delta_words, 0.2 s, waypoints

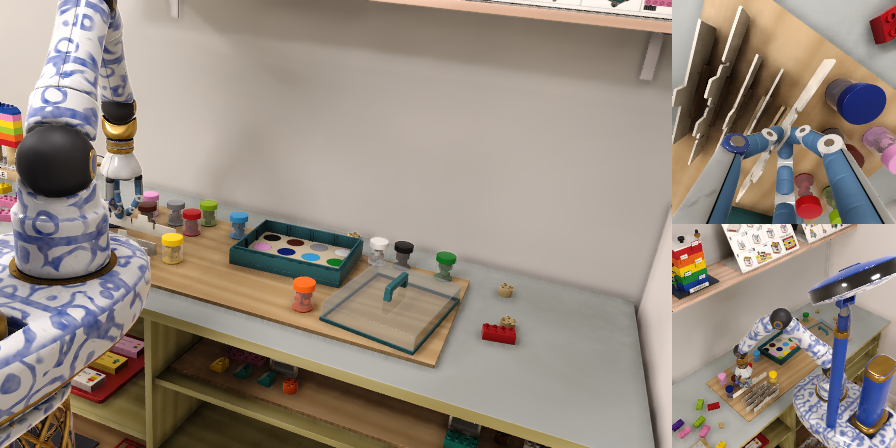R -456 547 1360, 0 100 0, 36 0 93, 0, tips 0 -8 147, 6 5 145, -5 5 146. Base. Camera 625, 3 36 93, 100 -10 0

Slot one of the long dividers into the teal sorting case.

R right 4 up 50 tipaway 0 open 22t500523485i477484481m523484480 B500500500
